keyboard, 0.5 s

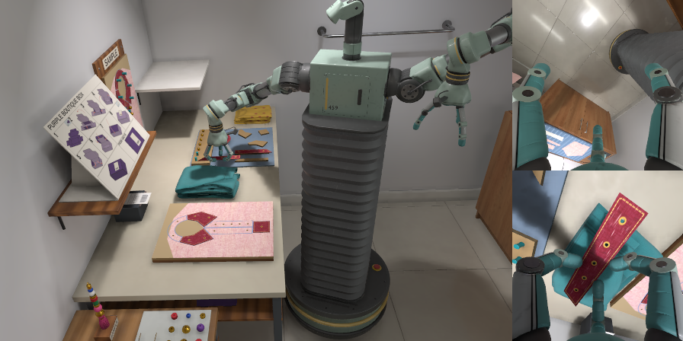R -212 949 1552, 1 100 0, -1 0 -100, 40, tips 0 -32 133, 22 14 131, -22 14 132. L 537 593 1087, 0 100 0, -94 0 34, 142, tips 0 82 147, 71 -41 147, -71 -41 147. Base. Camera 1073, -3 55 84, 100 5 0

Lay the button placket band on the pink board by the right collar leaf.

R> d19 f1 s135 x15
